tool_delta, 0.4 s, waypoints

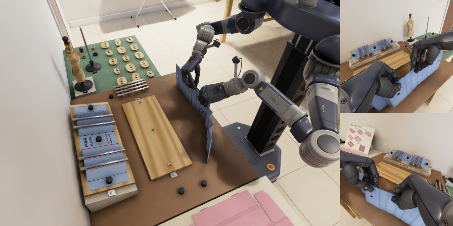R 107 655 761, 17 88 -45, -84 -10 -53, 0, tips 15 41 124, 21 51 126, 3 50 124, -13 48 122, -28 49 109. L 147 657 689, -17 88 44, 98 10 17, 0, tips 16 -40 123, 21 -54 125, 4 -49 124, -13 -50 122, -28 -52 110. Base. Camera 790, -1 74 67, 100 1 0

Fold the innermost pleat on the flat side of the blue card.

R503521506499500502500t504535481i497477489m501492496r501495497l500500500 L501496500494502513500t503470484i498522489m501508496r500503500l501505499 B500500500
